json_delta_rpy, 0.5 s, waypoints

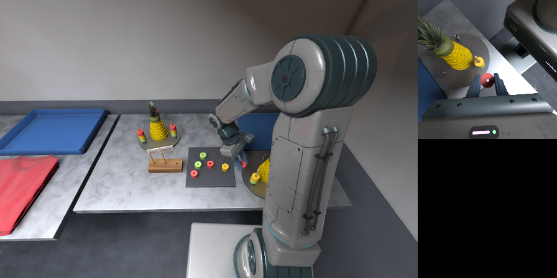R 375 34 151, -27 -42 -87, -84 55 0, 29. Base. Camera 2 153 716, 66 3 -75, 4 -100 0

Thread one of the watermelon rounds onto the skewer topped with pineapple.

{"arm": {"position": {"x": -11.6, "y": -65.3, "z": 29.6}, "rotation": {"roll": -0.2, "pitch": 0.0, "yaw": 13.0}, "grip": 0.20}, "base": {"forward": -0.1, "left": 0.0, "turn_left": 0.0}}
